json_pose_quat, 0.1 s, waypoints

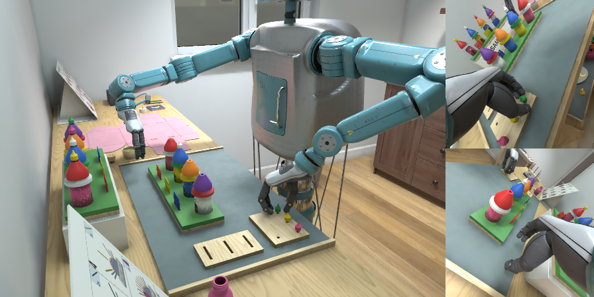R 588 -77 86, 0 0 -100, 0 100 0, 60, tips 15 9 124, 21 84 126, 4 84 125. L 312 353 38, 0 0 -100, -87 50 0, 25, tips 15 -27 125, 21 -67 126, 4 -67 126. Base. Camera 753 1012 520, -37 -85 -37, -92 40 -1
{"right": {"position": [0.588, -0.077, 0.086], "rotation": [0.000, 0.001, -1.000, 0.000], "gripper": 0.060, "thumb": [0.015, 0.009, 0.124], "index": [0.021, 0.084, 0.126], "middle": [0.004, 0.084, 0.125]}, "left": {"position": [0.312, 0.353, 0.038], "rotation": [0.001, 0.500, -0.866, 0.000], "gripper": 0.025, "thumb": [0.015, -0.027, 0.125], "index": [0.021, -0.067, 0.126], "middle": [0.004, -0.067, 0.126]}, "base": [0.000, 0.000, 0.000]}

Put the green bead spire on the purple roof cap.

{"right": {"rotation": [0.001, -0.003, -1.000, 0.000]}, "left": {"position": [0.311, 0.353, 0.039], "rotation": [0.000, 0.501, -0.866, 0.001], "gripper": 0.010, "thumb": [0.015, -0.034, 0.125], "index": [0.021, -0.058, 0.126], "middle": [0.004, -0.060, 0.126]}}
